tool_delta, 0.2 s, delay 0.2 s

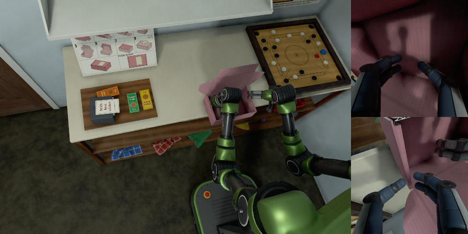R 507 1048 555, -48 79 37, -88 -44 -20, 15, tips 0 -16 143, 12 16 145, -12 17 145. L 360 1110 521, 42 87 24, -90 43 2, 31, tips 0 25 146, 12 -23 146, -12 -23 147. Base. Camera 1900, 8 93 37, 100 -9 0

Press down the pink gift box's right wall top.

R489503494466497534508t500495502i500503502m500502501 L505506510501501499523t500522503i500500500m500500500 B500500500
